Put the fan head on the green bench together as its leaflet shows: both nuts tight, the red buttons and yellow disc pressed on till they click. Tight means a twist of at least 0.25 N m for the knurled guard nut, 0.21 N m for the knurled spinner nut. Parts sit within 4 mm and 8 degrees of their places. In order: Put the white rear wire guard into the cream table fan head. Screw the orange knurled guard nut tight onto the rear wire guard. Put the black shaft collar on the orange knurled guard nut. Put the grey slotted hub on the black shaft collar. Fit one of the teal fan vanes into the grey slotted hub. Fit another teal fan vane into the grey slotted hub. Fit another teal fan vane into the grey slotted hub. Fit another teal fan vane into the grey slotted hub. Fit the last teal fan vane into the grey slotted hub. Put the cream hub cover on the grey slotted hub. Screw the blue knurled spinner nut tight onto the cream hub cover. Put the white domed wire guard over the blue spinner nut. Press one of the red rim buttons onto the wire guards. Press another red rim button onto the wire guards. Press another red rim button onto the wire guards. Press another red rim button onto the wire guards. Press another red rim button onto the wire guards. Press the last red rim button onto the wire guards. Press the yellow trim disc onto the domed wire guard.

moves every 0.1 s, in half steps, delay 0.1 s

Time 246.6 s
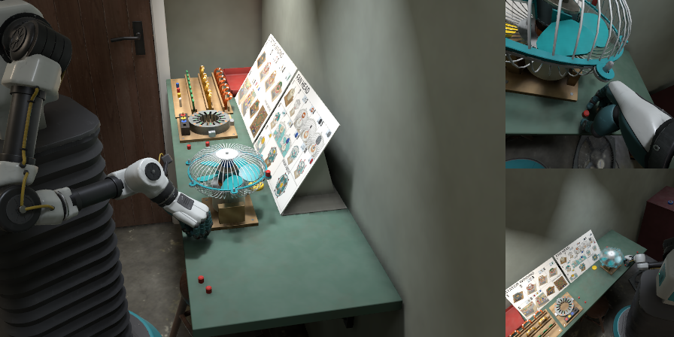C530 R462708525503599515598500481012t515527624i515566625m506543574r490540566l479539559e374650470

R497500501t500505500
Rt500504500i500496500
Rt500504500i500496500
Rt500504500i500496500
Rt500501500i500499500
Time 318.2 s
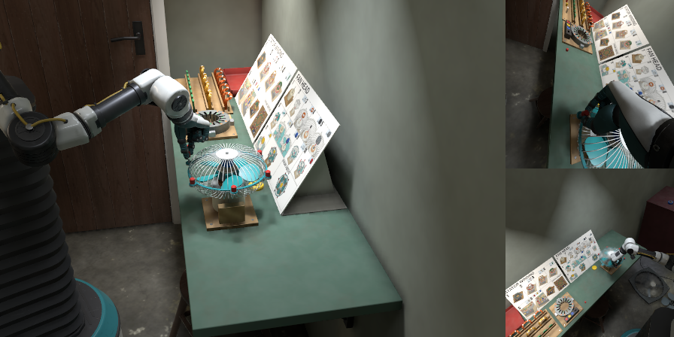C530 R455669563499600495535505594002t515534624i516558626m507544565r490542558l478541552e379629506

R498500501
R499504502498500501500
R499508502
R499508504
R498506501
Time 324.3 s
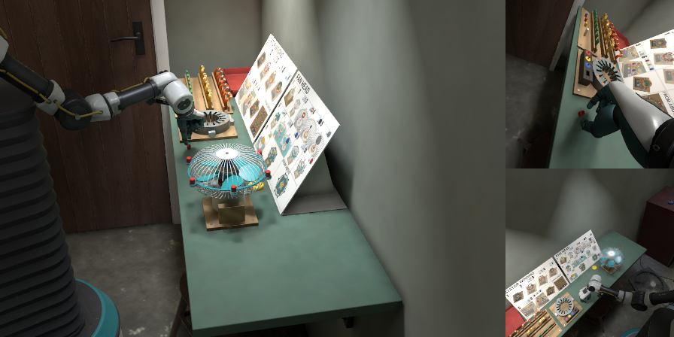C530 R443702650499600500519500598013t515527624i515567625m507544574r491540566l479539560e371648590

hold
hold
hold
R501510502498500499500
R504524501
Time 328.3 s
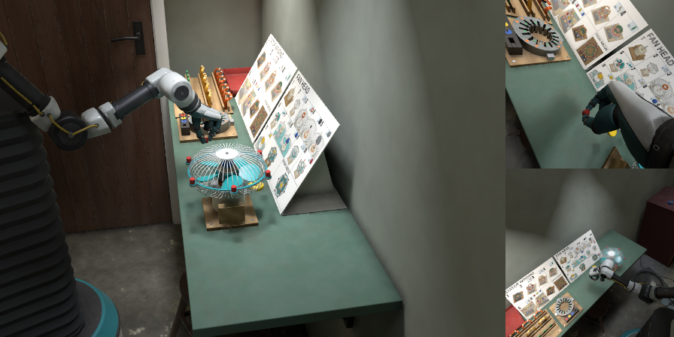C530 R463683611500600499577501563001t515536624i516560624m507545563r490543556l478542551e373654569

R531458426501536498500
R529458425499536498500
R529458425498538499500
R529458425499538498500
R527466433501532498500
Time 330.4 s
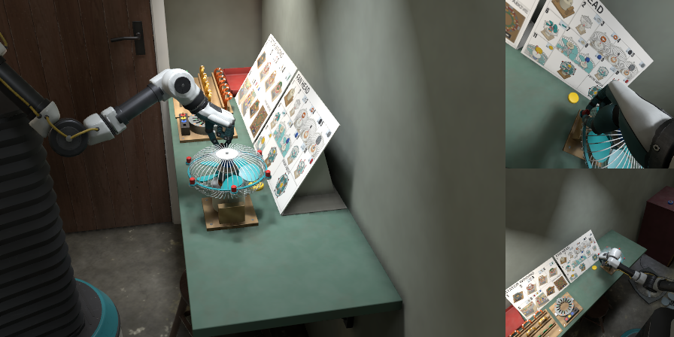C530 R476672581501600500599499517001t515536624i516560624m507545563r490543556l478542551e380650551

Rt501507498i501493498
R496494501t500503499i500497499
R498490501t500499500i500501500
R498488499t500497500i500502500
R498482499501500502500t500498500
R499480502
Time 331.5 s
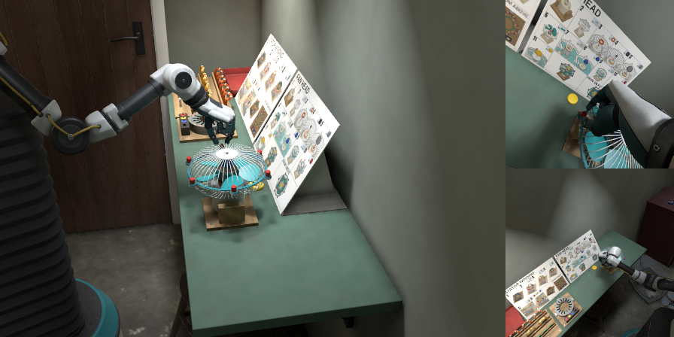C530 R476669581500600500599500517008t515531624i515563625m507545567r490540559l478541553e381649551

Ri501494500
R498498499t501506500i501493500
R498502499t500506500i501493500m500501501
R498506501t500506500i500494500
R498508501t500506499i501494499
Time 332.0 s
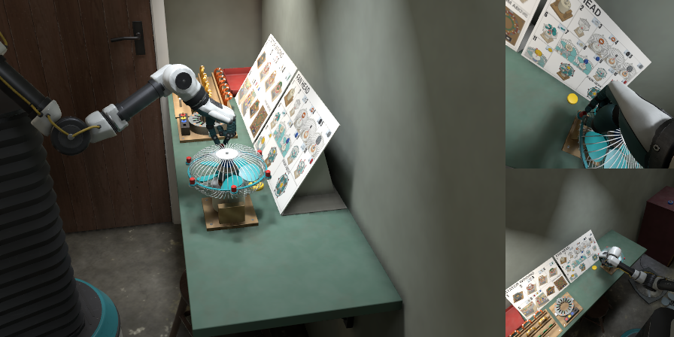C530 R476670581500600500599500517000t515536625i516557626m506543574r490540566l479539559e381649551

R498510501t501503498
R496514501t501508497i501491497m500500498r500500498l500500499
R496516501i501491497m500500497r500500497l500500497
R496520501m500500497
R496522501m500500497r500500497
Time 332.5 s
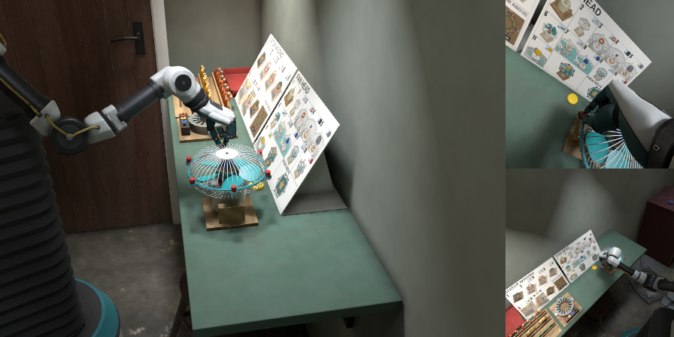C530 R477671581501600501599499517000t515538624i516555626m506544573r490540565l478539558e381649551

R499498502500500500500m500500497l501501498
R498498501499500502500
Rm500500497r500501498
Rt501506498i501493497l500501499
R495502503
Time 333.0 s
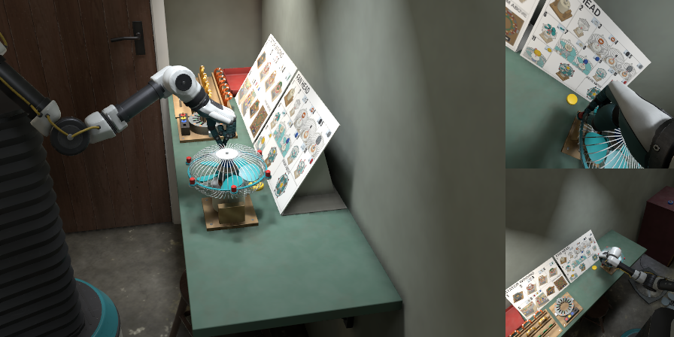C530 R477670581501600501599499517000t515540624i516552626m506544569r490540561l479540555e381649551

Rt501507498i501492497r500501498l500500499
R495502503499500502500t501507498m500500499
R495496503t501502499i501497499m500500501r500500501l501499501
R495486503t500493500i499507500m500500505r500500503l500500502
R496472501t501487501i499513500m500500506r500500504l501498503
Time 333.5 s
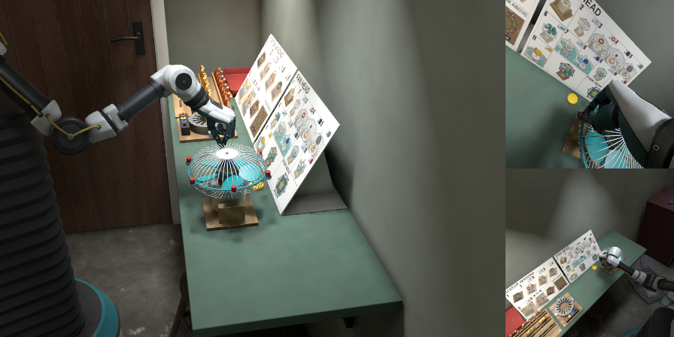C530 R476670581500600500599500517000t515541624i517552625m506544567r490541560l479540555e381649552

R496460501t500487501i498513500m500500503r500500504l500498503
R498470501m500500502r500500502l500499503
R498486501m500500502r500500502l500500502
Rt500499500
Rr500499501l500500501
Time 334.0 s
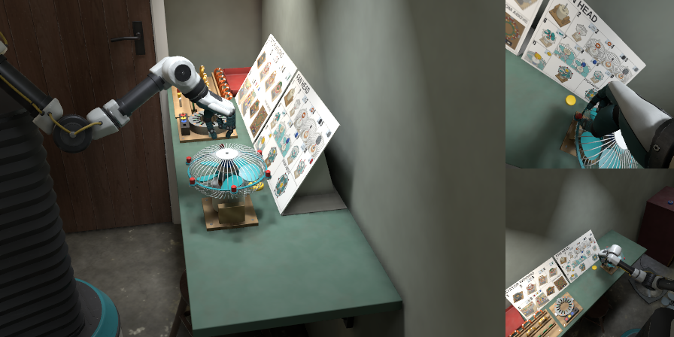C530 R476664581500600500599500517012t515527625i515566625m506544573r490541565l479539559e383648552

Ri500501500r500499501
Rt500496501i500506502
Rt500484502i499519502
Rt500471501i500530501
Rt500466498i500531498
Rt500475496i501522496
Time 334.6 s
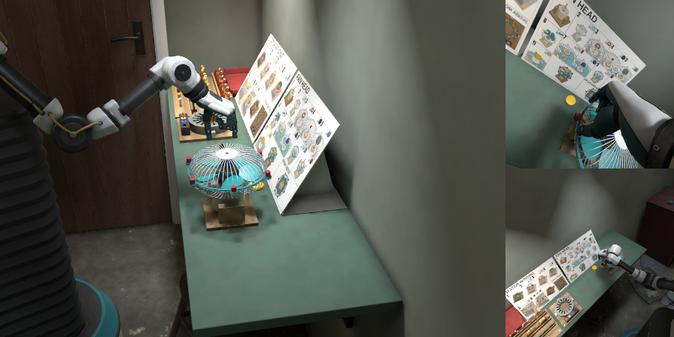C530 R476664581500600500599500517045t515507627i514590628m506544574r490540566l478539559e383648552

hold
hold
hold
hold
B501501499
B505504497
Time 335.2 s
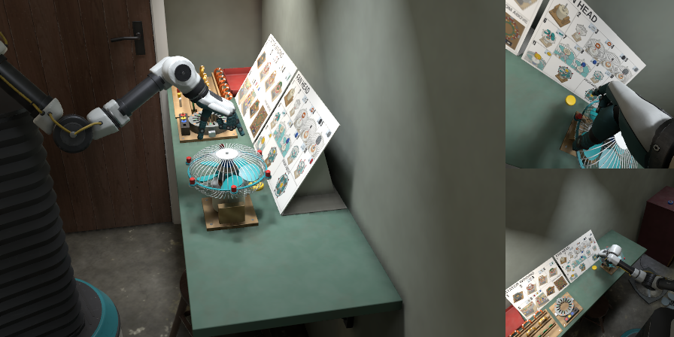C530 R476664581500600500599500517072t515488623i515606624m506544574r490540566l478539559e383648552

B512508493
B520513489
B527518485
B533522482
B538526479
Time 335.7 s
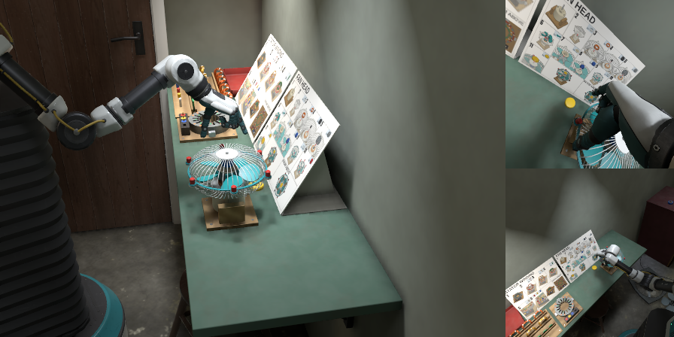C530 R479664584500600501599500514072t515488623i515606624m506544574r490540566l478539559e386648559

B542528477
B544530475
B545530475
B547531474
B546530474
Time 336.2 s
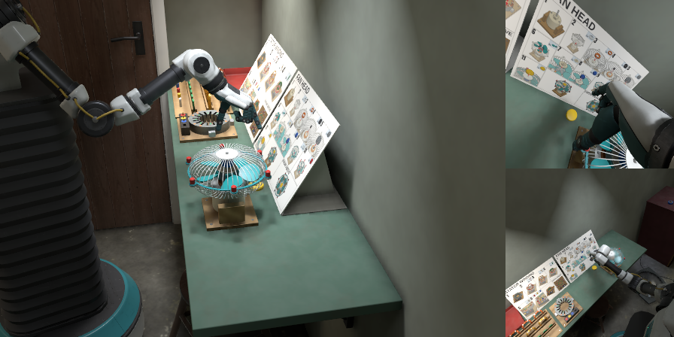C530 R490664594500600500600500505072t515488623i515606624m506544574r490540566l478539559e394648576

B544529475
B540527478
R496496498 B536524480
B531521483
B524517486
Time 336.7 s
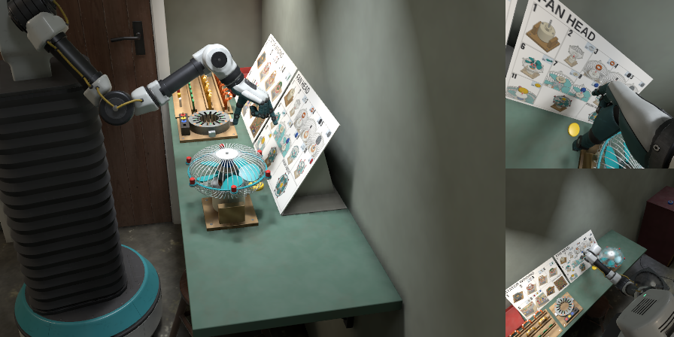C530 R501664602500600500600500496072t515488623i515606624m506544574r490540566l478539559e403648592

B518512490
B511507494
hold
hold
hold
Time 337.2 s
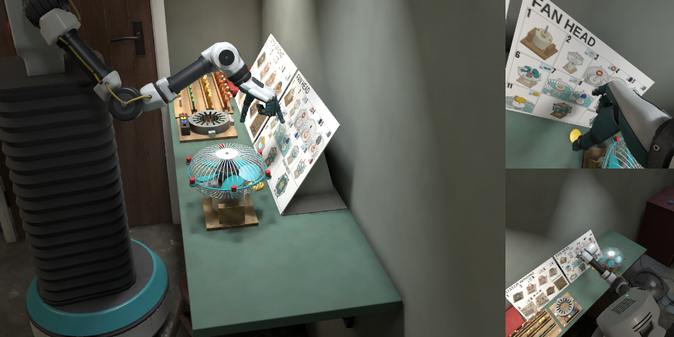C530 R505664605500600500600500493072t515488623i515606624m506544574r490540566l478539559e407648598

hold
hold
hold
hold
hold
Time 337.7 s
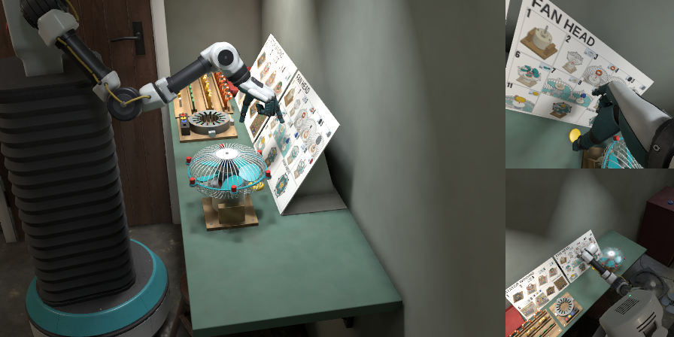C530 R505664605500600500600500493072t515488623i515606624m506544574r490540566l478539559e408648599

hold
hold
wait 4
R498496502
hold
hold
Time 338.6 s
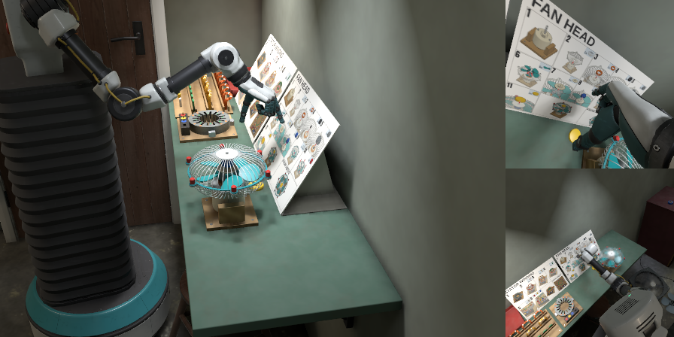C530 R505664605500600500600500493072t515488623i515606624m506544574r490540566l478539559e408648599

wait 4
R494506496500510496500t500515502i500490502
R490518492500522492500t501517499i500488502
R488528490500528488500t500516496i500488501
R488532490500532486500t500511490i500489493
R490532492500534488500t500504494i500489489
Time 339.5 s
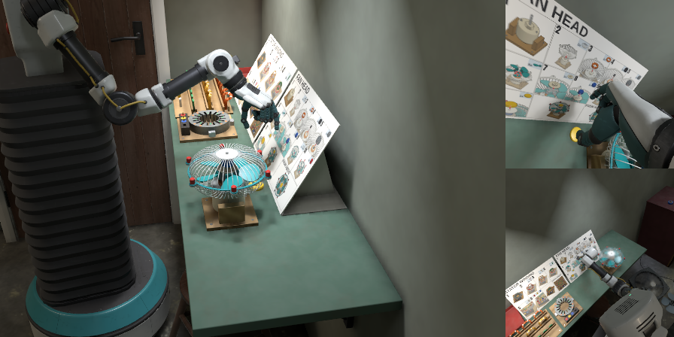C530 R504669603507600500597494476047t515506621i515593626m506544574r490540566l478539559e403651599

R492530494500534488500t500504494i500494493
R492530494500532488500t500502498i500498497
R492530496502532488500t500506496i500498501m500500499r500500499l501501499
R492526496502534486500t498501498i500498496m500499500r500500501l501500500
R492524496502534486500t500499498
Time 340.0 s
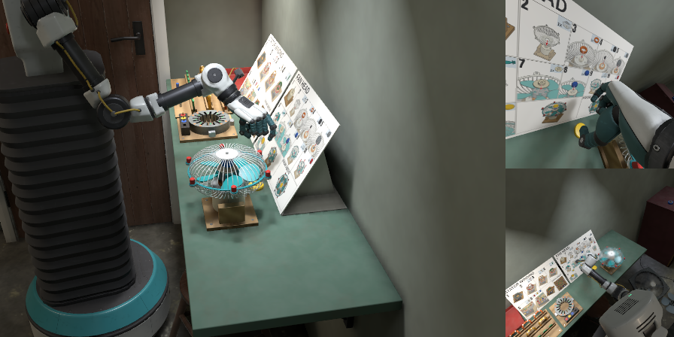C530 R503678601518598498584484447035t515513613i515583617m506544574r490540565l479539559e397656605

R494524496504532488500m500500501r500500501
R494522496506532488500t501499500
R494522496506532486500
R494522496504532486500
R494522496506532486500
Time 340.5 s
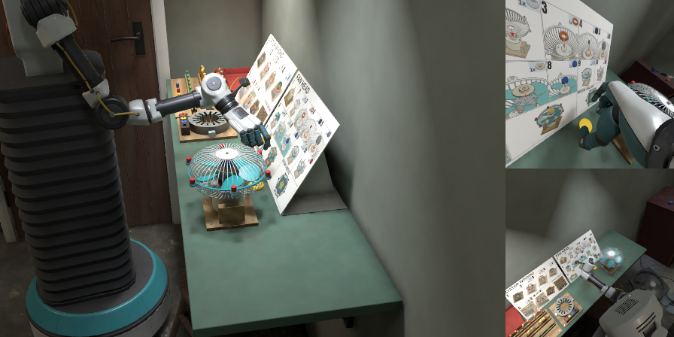C530 R502685599529596496561478424036t515511612i515582613m506544575r490540566l479539560e394658610

R492520496508532486500
R492520494508532486500
R492522492508532486500
R492522492510530486500
R490522490510530486500
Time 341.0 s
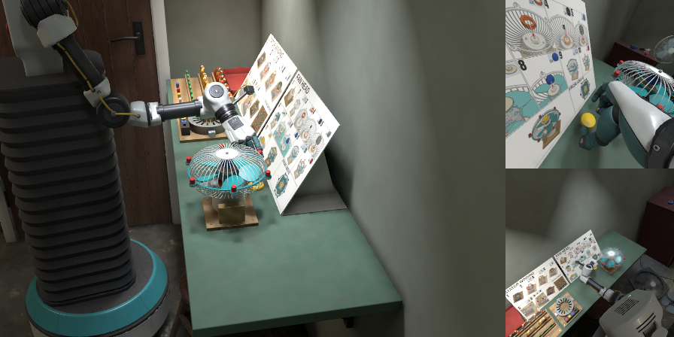C530 R501692597539592493533479408036t515511612i515582613m506544575r490540566l479539560e394659614

R488522488510530486500
R488524486512530486500
R488524484512528484500
R487526482512530484500
R487528480514528484500
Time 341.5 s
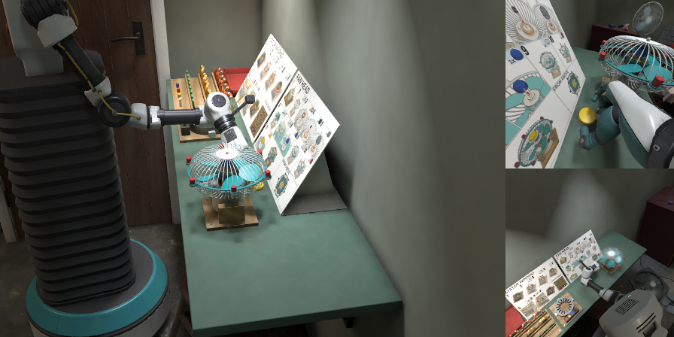C530 R499699592549587491504487401036t515511612i515582613m506544575r490540566l479539560e394658615

R489528480514528484500
R490522484512524488500
R494516490510518490500
R498506496506510494500
hold
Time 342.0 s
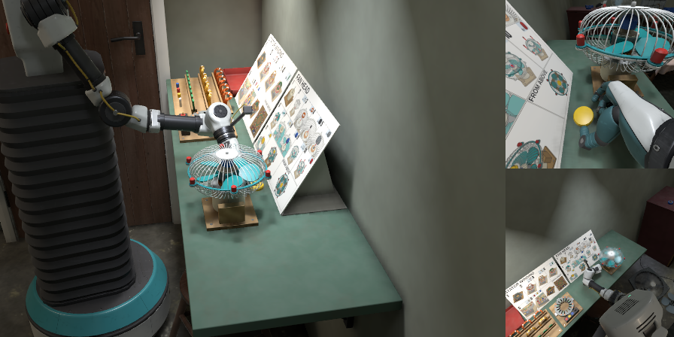C530 R497706588557582489481500402036t515511612i515582613m506544575r490540566l479539560e395658614

hold
hold
R506510500
R514522498
R516522498
R512516500
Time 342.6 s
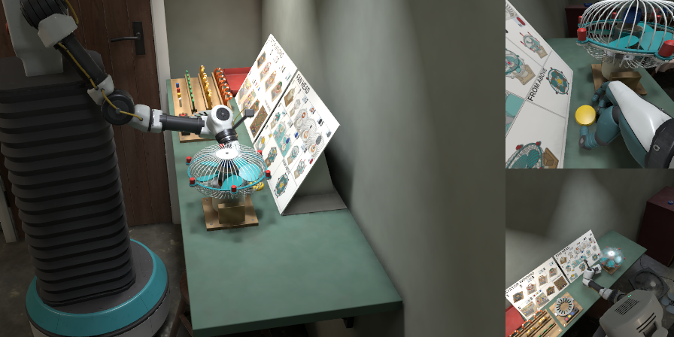C530 R499709588557582489481500402036t515511612i515582613m506544575r490540566l479539560e398656615

hold
hold
hold
R498498500
hold
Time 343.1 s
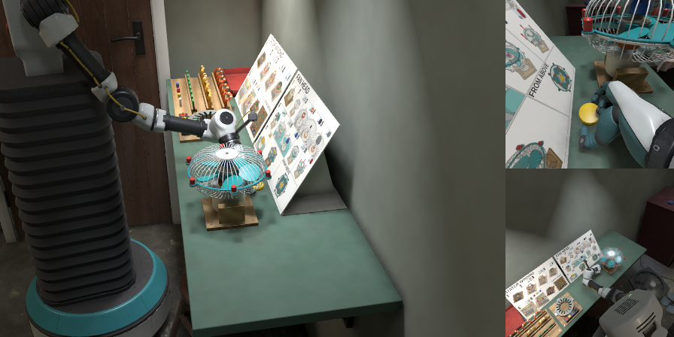C530 R501711587557582489481500402036t516511612i515582613m506544575r490540566l479539560e401655616

hold
R500498502t500505495i500495495
R502500500498498500500
R502500500t501505495i501496495
R500498500t501503498i501497499
R500498502t501505499i501495500
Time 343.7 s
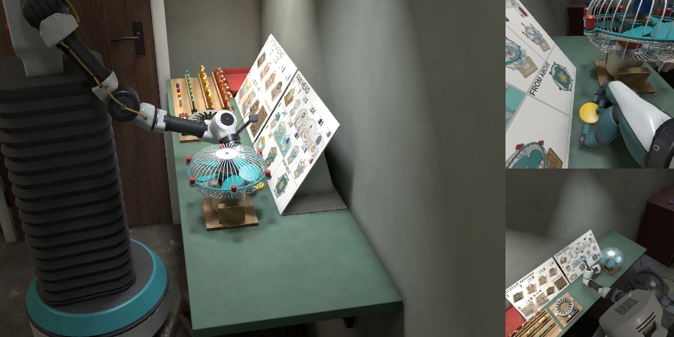C530 R502712587557582489482499402029t516517607i516577608m506544574r490540566l479539560e401654616

R500500502t500506499
Rt500502499i500499499r500500499
Rt500504499i500497498m500500498r500500497l500501498
R500500500m500500497l500500497
Ri501496499m500500497r500500497
Rm500500497r500500497l500500498
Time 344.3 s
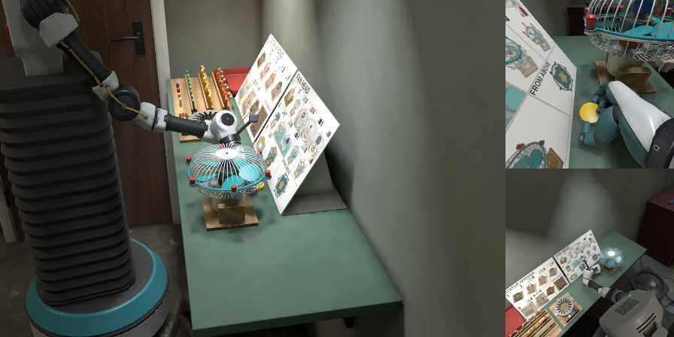C530 R502712587557582489482499402026t517519606i516575607m506544573r490540564l479539558e402654616

Rm500500497r500500497l501501498
R494494502i500496499m500500497r500500497l501501498
R490488504
R482476505t500504499m500500497r499501498l500501498
R478468505
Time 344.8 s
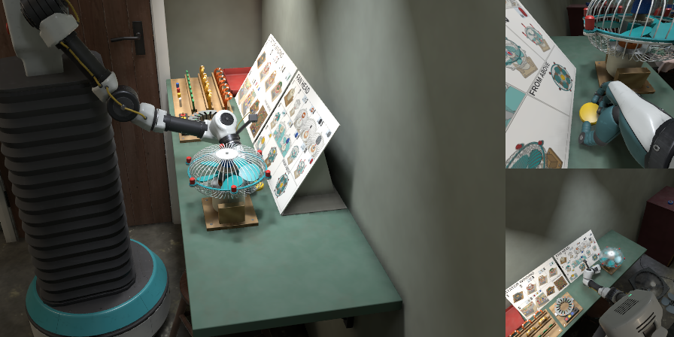C530 R501712587557582489482499402025t516519607i517574607m506544568r491540560l479540555e401655616

R484476504
Rt500505499i501495499m500500497r500501498l500501498
hold
hold
Rm500501499r500501498l500500499
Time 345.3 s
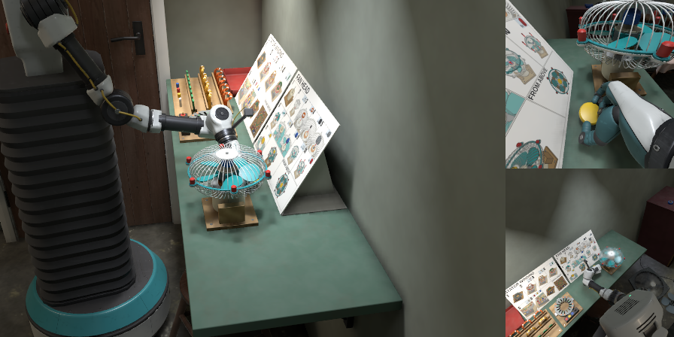C530 R498708588557582489482500402025t516519606i517574607m506544564r490541558l479541552e397657614

hold
R498482512502500500500
R499458530506500500500
R501430540510502502500
R501408538512500504500
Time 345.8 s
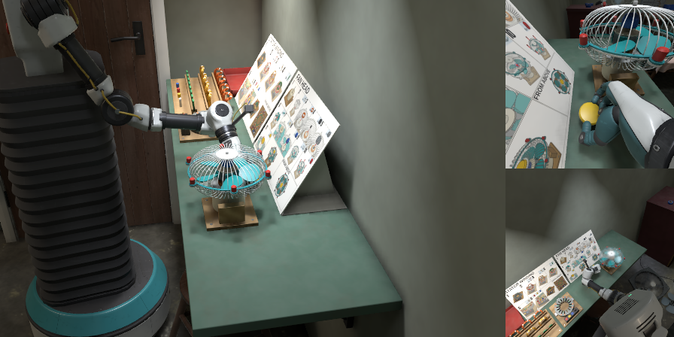C530 R499704591557582491482502402025t516519606i517574607m506545563r490542556l478541551e396657615

R497398524512500504500
R492392502510498502500
R485394478508498502500
R479402455508498504500
R476410441506498502500
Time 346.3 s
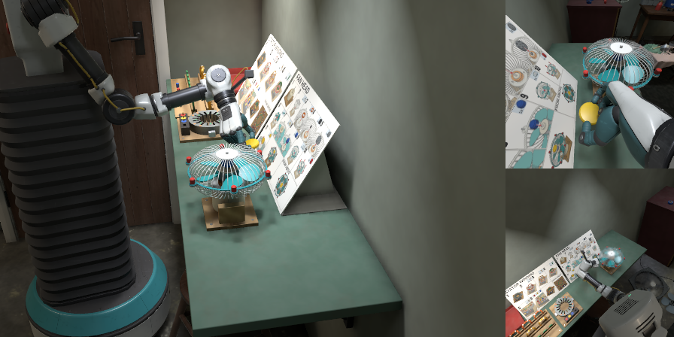C530 R497678594555584499482511402025t516519607i517574607m506545563r490542556l478541551e398656613

R472420427504496500500
R468434417504496500500
R465448409504498500500
R465464411502498498500
R464480415502498498500
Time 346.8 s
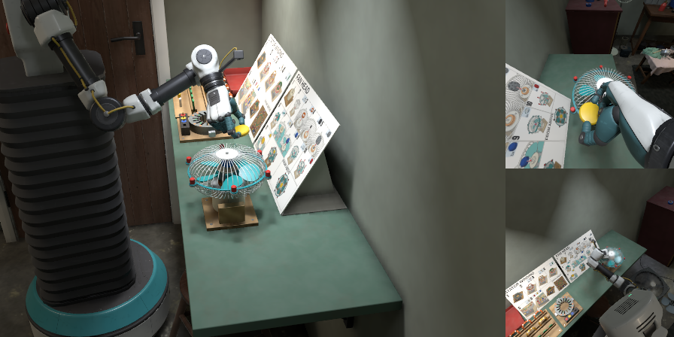C530 R490660574554584505485515402025t516519607i517574607m506545563r490542556l478541551e396651586

R466494421502498498500
R472510433504498496500
R479520453506498496500
R489512480
hold
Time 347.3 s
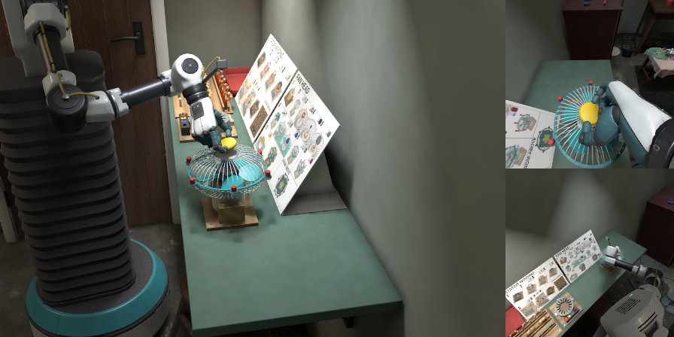C530 R482660554557582508487519403025t516519607i517574607m506545563r490542556l478541551e382629551

hold
hold
hold
hold
R500498500
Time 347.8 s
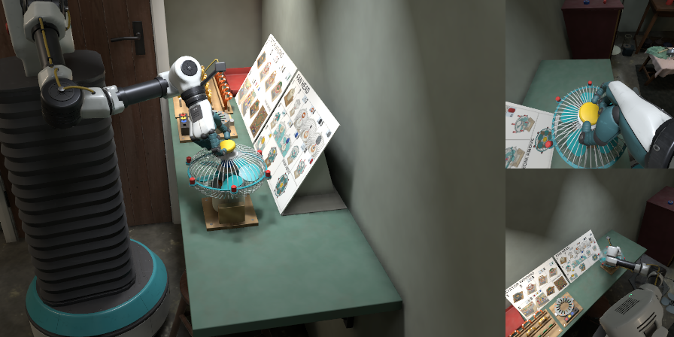C530 R482661554557582509487519403025t516519607i517574607m506545563r490542556l478541551e382626549

hold
hold
hold
R500500502
R498502502
R498502502
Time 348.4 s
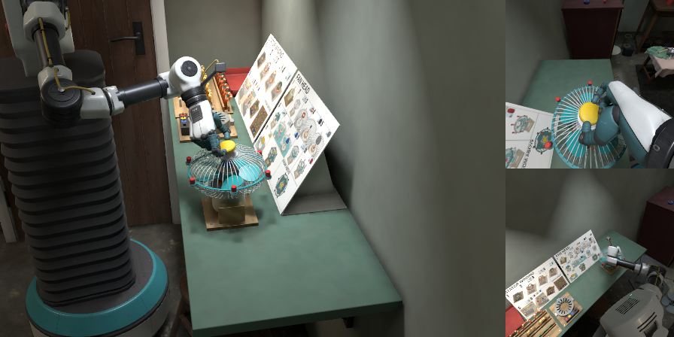C530 R482661553556582509487519403025t516519607i517574607m506545563r490542556l478541551e382626549

R498502502
R500504502
R500506502
R500506502
R500504502
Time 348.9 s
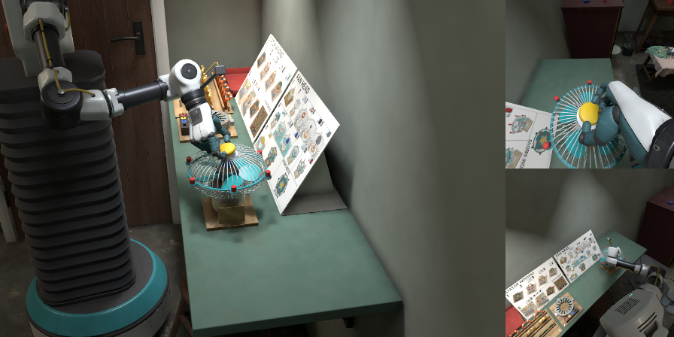C530 R482663553556582509487519403025t516519607i517574607m506545563r490542556l478541551e381628550

R500496502
hold
hold
hold
hold
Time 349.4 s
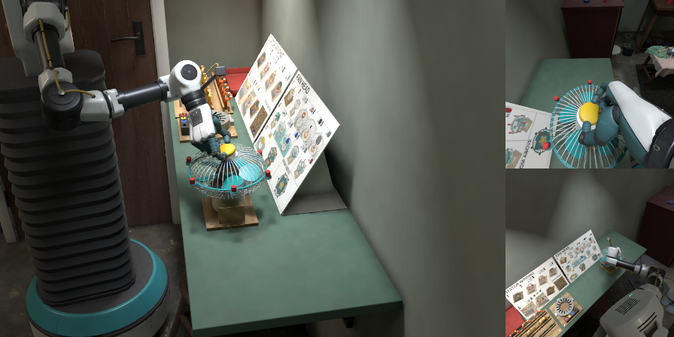C530 R482663553556582509487519403025t516519607i517574607m506545563r490542556l478541551e381628550

hold
Rt501504499i500496499r500501500
R500494504t501502500i500498500
R498488504t500499500i500501500r500499500
R498482500t498497501i500503500r500499500
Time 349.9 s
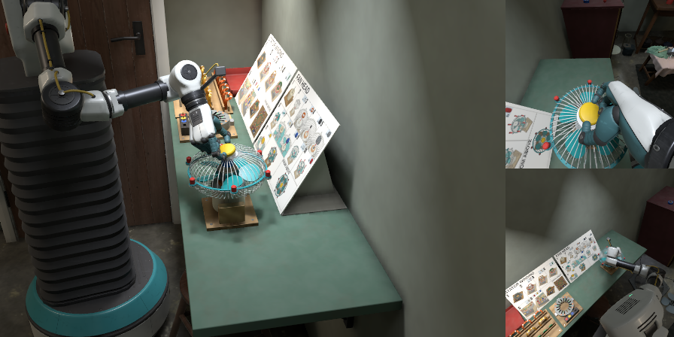C530 R482663553556582509487519403025t517519607i517574607m506545563r490543556l478541551e381628550

R496484484t498495503i499505502
R497490470t499493506i499508507m500499504r500499502l500499502
R497496470i499506507m500500506r500499506l501498505e515360452
R498498486500500502500m500500506l500499504e521390473
Rt500498502m500500506e514448492
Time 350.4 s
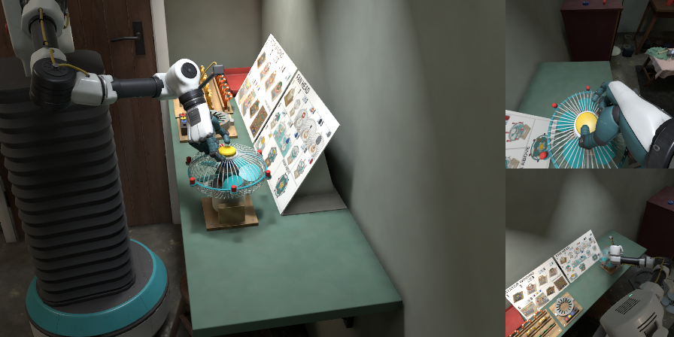C530 R481661548557582508487519403036t515512612i515582614m506544566r490541558l478540553e382607540

R500498504m500499505r500500502l500500502
Rm500499504r500500502
hold
Rr500500502l500500502
R498498500r500500502e494520502
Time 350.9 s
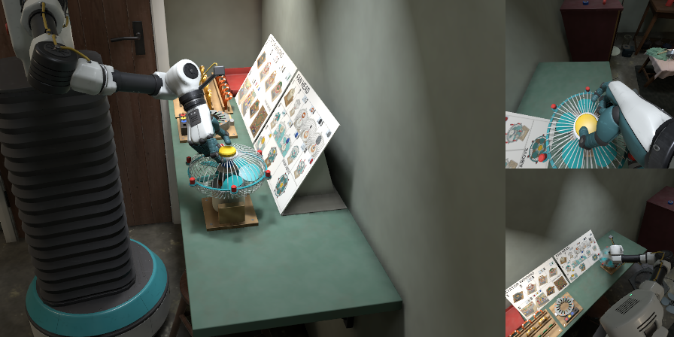C530 R481661548556582509487519403038t515510614i515583615m506543574r490541564l478540557e384600539

R498502500e484562510
R500506504r500500502l501500501
R500508506
R500508504
R498510502
